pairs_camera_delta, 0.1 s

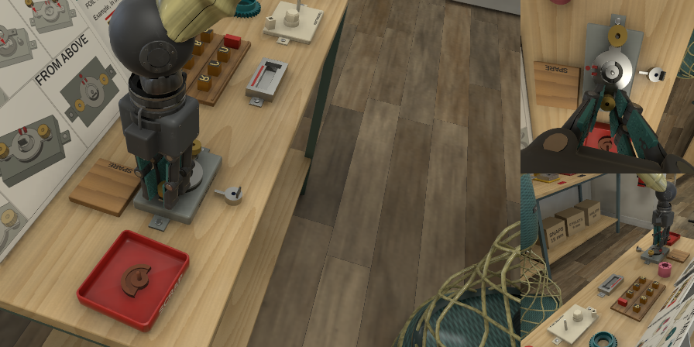R -129 14 678, -8 68 73, 89 37 -25, 21. Camera 567, 8 -68 -73

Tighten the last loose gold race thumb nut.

position x=+0 y=+0 z=-1 rotation rx=+0.7 ry=-5.4 rz=-5.8 grip=+12
